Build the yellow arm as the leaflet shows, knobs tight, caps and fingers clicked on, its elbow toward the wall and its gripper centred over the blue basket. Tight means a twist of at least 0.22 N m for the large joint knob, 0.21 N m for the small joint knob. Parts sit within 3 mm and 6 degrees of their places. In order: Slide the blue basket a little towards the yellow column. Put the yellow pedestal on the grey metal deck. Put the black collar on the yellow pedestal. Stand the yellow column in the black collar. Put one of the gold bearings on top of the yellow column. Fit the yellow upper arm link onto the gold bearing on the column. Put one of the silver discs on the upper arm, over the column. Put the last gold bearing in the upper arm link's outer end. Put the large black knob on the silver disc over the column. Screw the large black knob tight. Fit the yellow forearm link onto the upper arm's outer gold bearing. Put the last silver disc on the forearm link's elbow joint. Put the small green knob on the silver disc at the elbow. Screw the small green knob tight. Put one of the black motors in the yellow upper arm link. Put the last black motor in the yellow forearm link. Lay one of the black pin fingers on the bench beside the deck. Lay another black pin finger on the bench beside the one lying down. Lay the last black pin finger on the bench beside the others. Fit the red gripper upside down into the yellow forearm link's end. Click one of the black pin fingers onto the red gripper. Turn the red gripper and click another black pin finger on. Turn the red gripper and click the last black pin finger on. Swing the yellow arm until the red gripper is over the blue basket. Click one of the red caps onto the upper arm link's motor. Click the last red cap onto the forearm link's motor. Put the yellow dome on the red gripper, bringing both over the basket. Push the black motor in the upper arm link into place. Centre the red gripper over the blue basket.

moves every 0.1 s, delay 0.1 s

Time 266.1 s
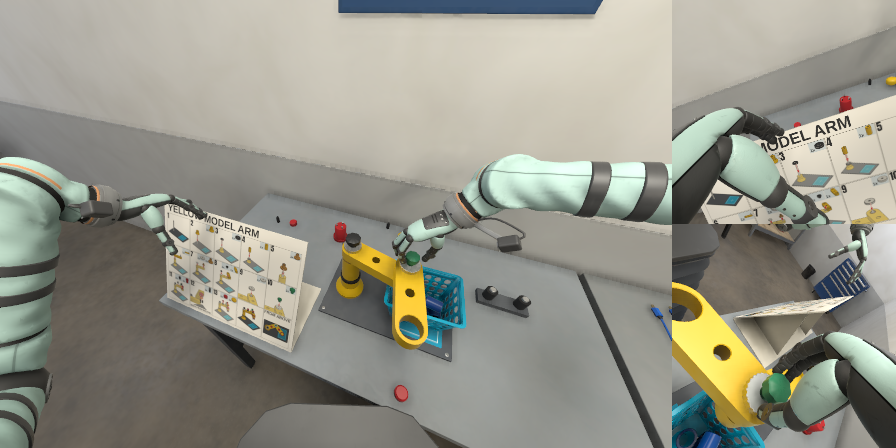C544 R542595321500600500400500505031t512517604i520561605m505562606e619532276 L427583328542591495488500401081t513510603i518411604m503410605e386598262 E502540

hold
hold
R501499499500486500500t500497500i500503500m500503500
R501499500500474500500t500503500i500497500m500496500
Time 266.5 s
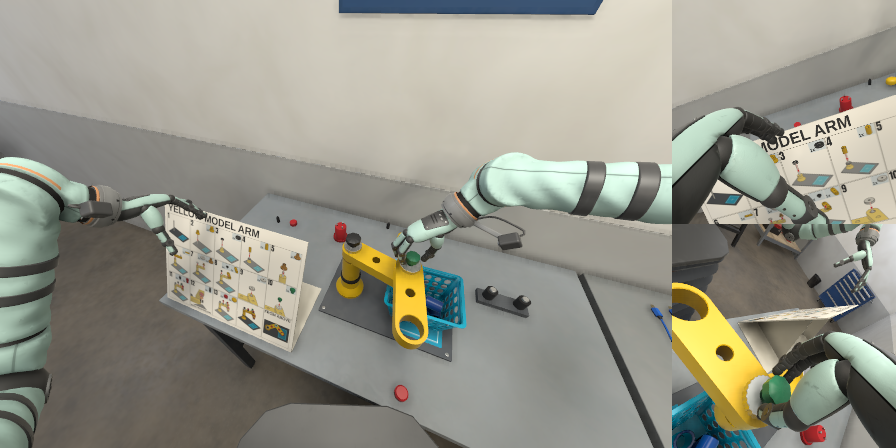C544 R542595320500600500400500499032t512517604i520561605m505562606e619533277 L427583328542591495488500401081t513510603i518411604m503410605e386598262 E502540

R500499500500481500500t500506500i500494500m500494500
Rt501505500
Rt500505500i500494500m500494500
R501498498500502500500t501505499i499497499m500496498
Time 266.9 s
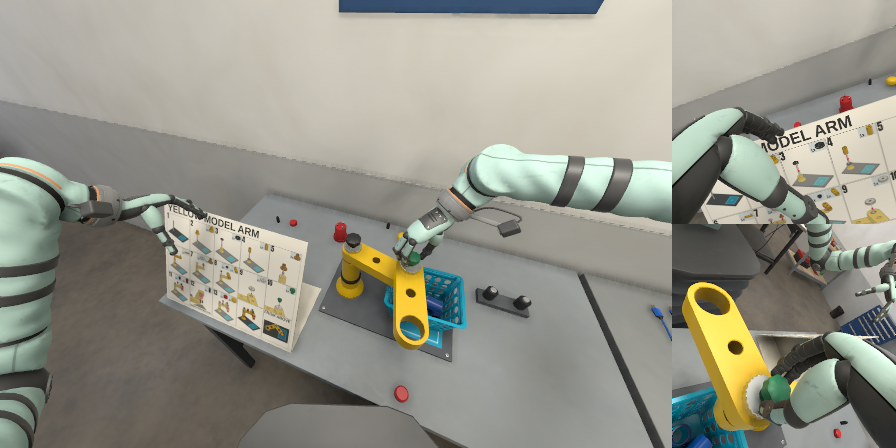C544 R542595320500600500403500477024t513521605i520557606m505558606e617536280 L427583328542591495488500401081t513510603i518411604m503410605e386598261 E502540

Rt502518495i498491497m500491496
Rt504530488i498486495m499485493
R501498499500501500500t504532485i498484494m499483492
R500498499500504500500t504532485i498483494m499482492
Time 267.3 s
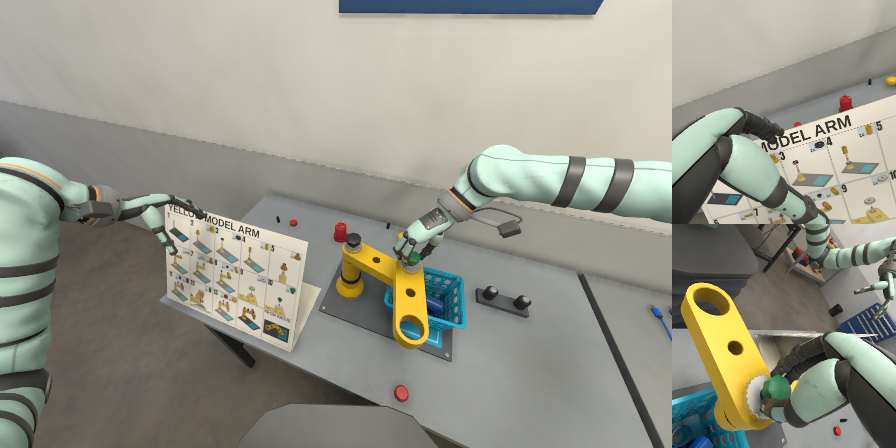C544 R542595321500600500402500479020t513523604i520555605m505557605e617536280 L427583328542591495488500401081t513510603i518411604m503410605e386598262 E502540

R500498499500517500500i497483494
R500498499500531500500e508487485
R500498498500537500500t505531486
R500498498500538500500
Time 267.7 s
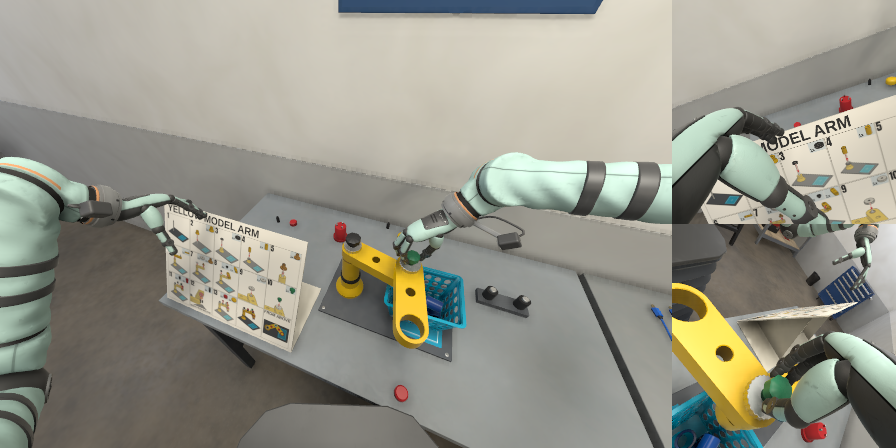C544 R542595321500600500401500511019t511524604i520554605m503557605e619533277 L427583328542591495488500401081t513510603i518411604m503410605e386598262 E502540

R500498499501538500500t506529488i498485495m501483493
R501499499501538500500t507528488i498486495
R501499498500538500500t509527489i498488496m500484493
R501498498500538500500t510525490i497489496m499484493
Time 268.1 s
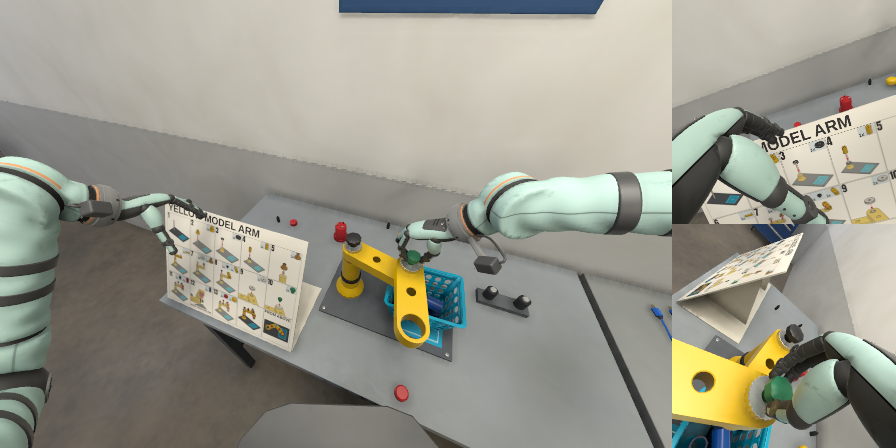C544 R542595320500600500423500564019t506524604i521553605m506558606e620525272 L427583328542591495488500401081t513510603i518411604m503410605e386598262 E502540

R502498499501538500500t512524491i497490496
R502499500501539500500t513522492i497490497
R502499500500539499500t513522492e478490522
R503498499500539499500t514523492m499482493
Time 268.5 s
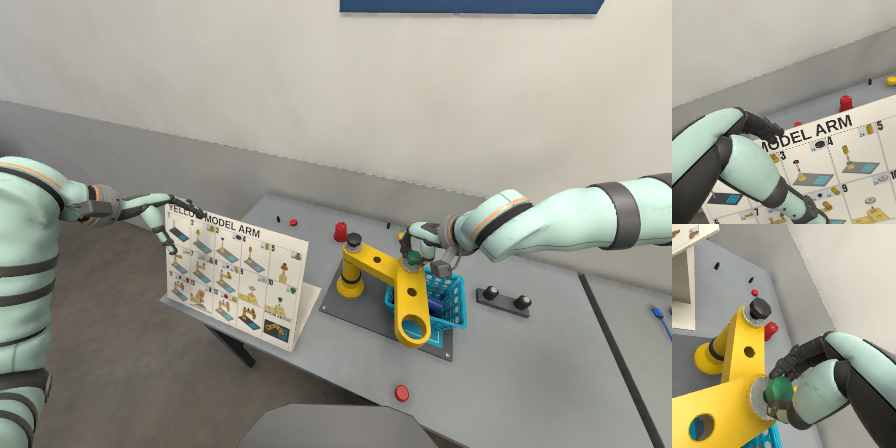C544 R541595320499600500470500595018t506525603i521553605m505559606e616523275 L427583328542591495488500401081t513510603i518411604m503410605e387598262 E502540

R503499499500539499500t514523491i497490496
R504499498500539499500t507520492m499479491e461481523
R507499497500539499500t497515493i498492497m499481493e457478519
R508498496500535499500t495508497i499494498
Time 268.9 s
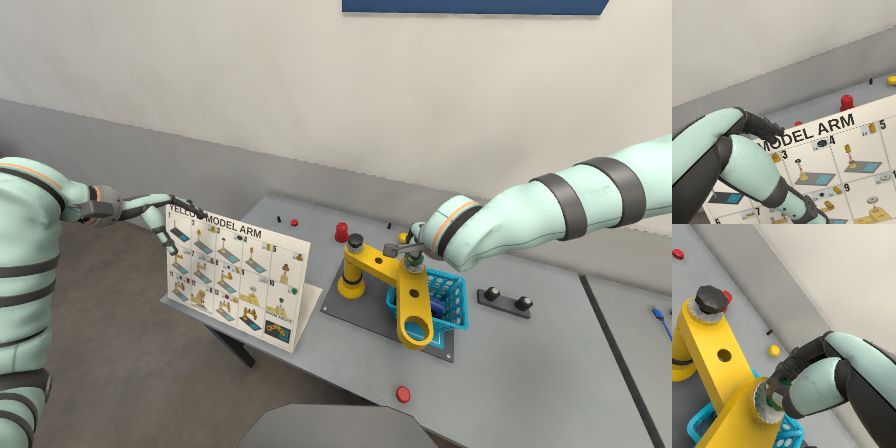C544 R541595321499600501526500596000t520539599i519547603m506557606e604517284 L428583328542591495488500401081t513510603i518411604m503410605e388598261 E502540

R508498494500516499500
R508499493500496498500t496507497m499485494
R509500493499491499500t495501500i500501500m499490496
R508500493499495499500t493486504i501510502m499501499
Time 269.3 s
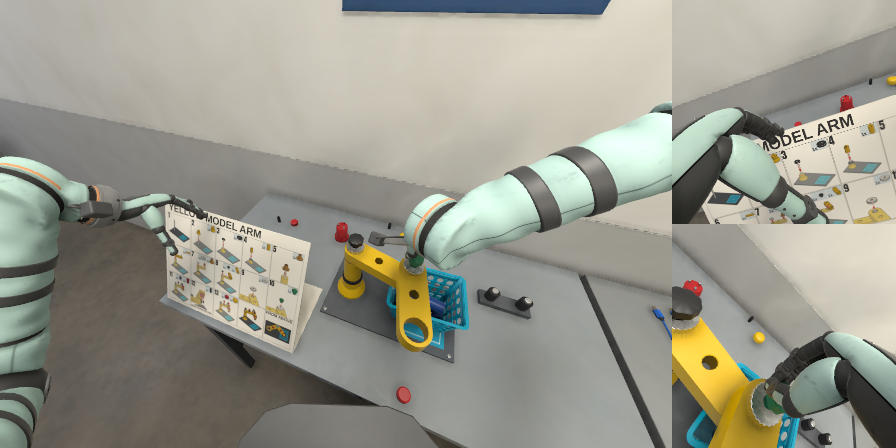C544 R541594321499600502540499591000t521539600i519547603m507556606e596512287 L428583327542591495488500401081t513510603i518411604m503410605e388598261 E502540

R507500494499498499500t491476505i501515502m499508499
R506500494499498500500t490475504i501516501m499509499
R505500495499498500500t489474503
R504500495499498499500t483474502i500504500m500503500
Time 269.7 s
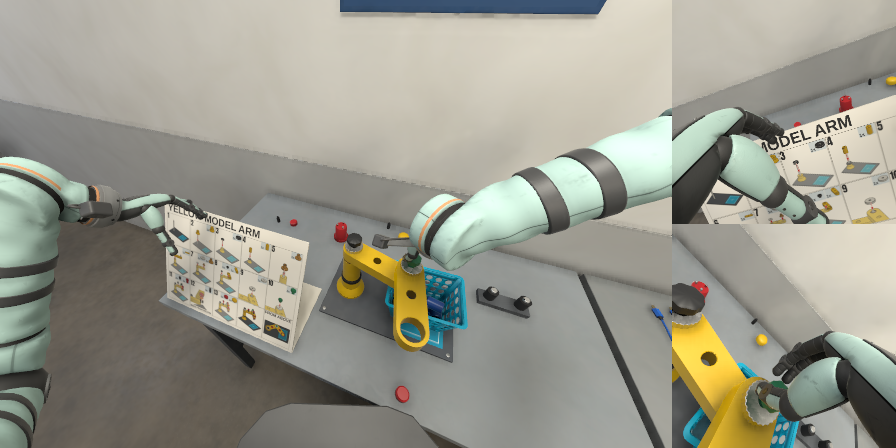C544 R541594321499600502537499593021t525530602i520563605m506564605e597513287 L428583327542591495488500401081t513510603i518411604m503410605e387598261 E502540

R503500494499498499500t482472501
Rt494495500
Rt501506500
R500500501t503509501
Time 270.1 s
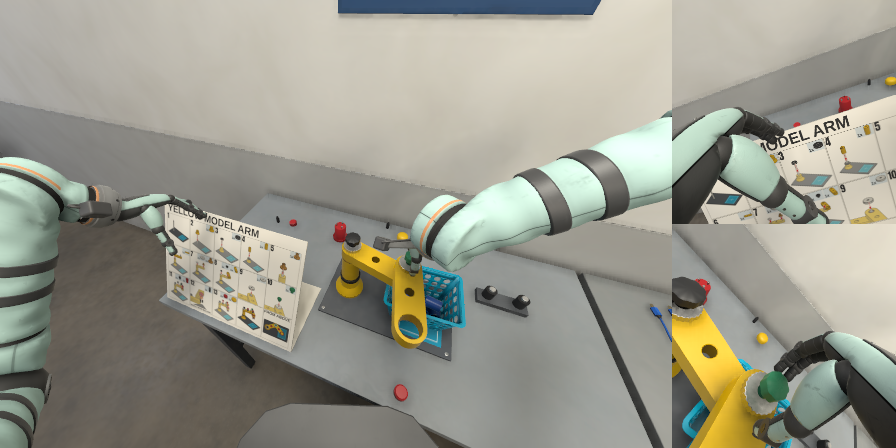C544 R541595321500600501535499594046t509506604i520565605m506565605e597514288 L427583328542591495488500401081t513510603i518411604m503410605e386598262 E502540

Rt503499500i500499500m500499500
R500498501t502502500
R499497502499498500500t501502500i500499500
R499498501499489500500t501511499i499495499m500496499
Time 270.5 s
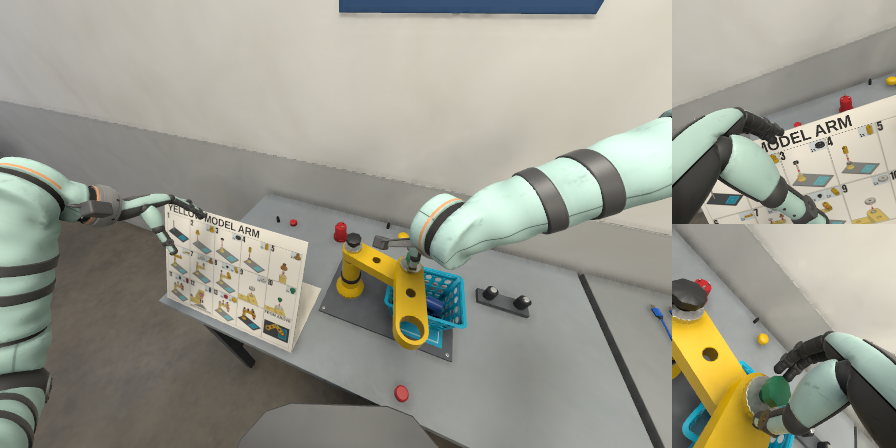C544 R541595321500600500535500594041t512511604i520564605m506564605e597514287 L427583328542591495488500401081t513510603i518411604m503410605e387598262 E502540

R500499500500478500500t500503500i500501500m500500501
R501499499500473500500i500501500
R502499498500473500500t500500501i500499500m500499500
R501498498501483501500t500507500i500492500m500492500
